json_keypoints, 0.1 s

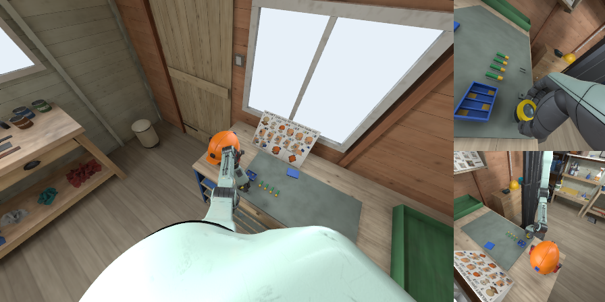R 397 -384 60, 0 -1 -100, -100 6 0, 48, tips 20 23 148, 31 89 150, 8 89 150, -13 51 67. Base. Head -36 52. Camera 92 -44 980, 50 -36 -78, -59 -81 0
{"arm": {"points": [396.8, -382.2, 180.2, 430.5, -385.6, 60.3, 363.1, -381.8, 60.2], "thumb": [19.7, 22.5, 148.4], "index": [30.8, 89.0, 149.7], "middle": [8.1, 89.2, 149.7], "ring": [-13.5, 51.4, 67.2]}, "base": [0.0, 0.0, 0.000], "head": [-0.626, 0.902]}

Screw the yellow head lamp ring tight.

{"arm": {"points": [396.4, -383.6, 181.1, 421.7, -391.1, 61.1, 371.1, -375.3, 61.1], "thumb": [20.8, 34.7, 146.4], "index": [29.9, 83.3, 148.9], "middle": [8.0, 83.1, 148.2], "ring": [-13.5, 51.4, 67.1]}, "head": [-0.623, 0.902]}
